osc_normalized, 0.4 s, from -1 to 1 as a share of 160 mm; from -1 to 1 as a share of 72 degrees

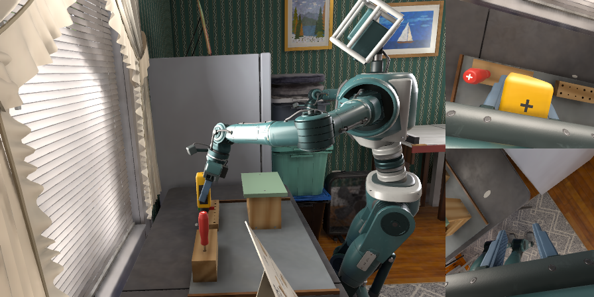R 365 -361 1019, 26 25 -93, 5 -97 -25, 44. L 502 456 972, 34 16 -93, 43 -90 0, 42. Base. Camera 17 1295 1351, 43 -87 -23, -90 -43 -4

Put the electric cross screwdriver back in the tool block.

[0.000, 0.000, 0.000, 0.000, 0.000, 0.000, 0.20, 0.003, 0.003, -0.088, 0.000, 0.000, 0.000, 0.42, 0.000, 0.000, 0.000]
